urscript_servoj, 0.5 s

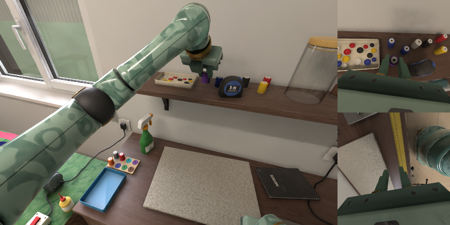R joints -2 -3 -25 132 107 151 46, 316 -120 935, 24 1 -97, -97 -1 -24, 29. L joints 88 12 -50 75 82 -110 -112, 649 64 1291, 65 -17 -74, -25 -97 0, 23. Torso joints 418. Base. Head 18 34. Camera 125 27 1474, 79 26 -56, 31 -95 0
servoj([-0.0400, -0.0438, -0.4440, 2.2995, 1.8622, 2.6318, 0.8042]) # right
rq_move(188) # right
servoj([1.5421, 0.2015, -0.8806, 1.3049, 1.4251, -1.9267, -1.9494]) # left
rq_move(202) # left
set_torso([0.418])
set_base([0.000, 0.000, 0.0000])
set_head([0.3144, 0.5945])

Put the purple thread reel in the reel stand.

servoj([-0.0473, -0.0474, -0.4392, 2.2918, 1.8843, 2.6014, 0.8238]) # right
servoj([1.5013, 0.3239, -0.8833, 1.6358, 1.6006, -2.1459, -1.6433]) # left
rq_move(216) # left
set_torso([0.421])
set_base([0.000, 0.000, 0.0001])
set_head([0.3135, 0.5963])
